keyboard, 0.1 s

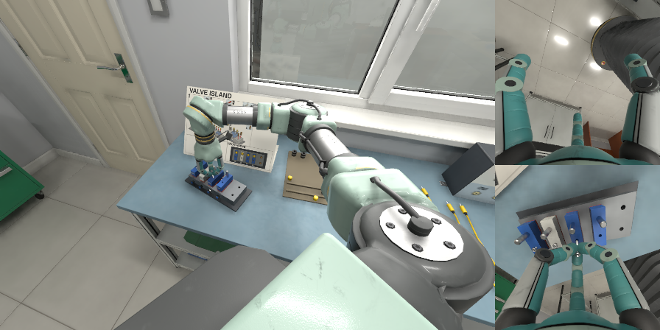R -127 516 466, -1 100 1, 24 1 -97, 0, tips 0 -8 147, 7 4 147, -7 4 147. L -435 294 -58, 0 100 0, 79 0 61, 142, tips 0 82 147, 71 -41 147, -71 -41 147. Base. Head -38 46. Camera 1392, 0 72 70, 100 0 0

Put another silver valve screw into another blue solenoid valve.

R> f2 w1
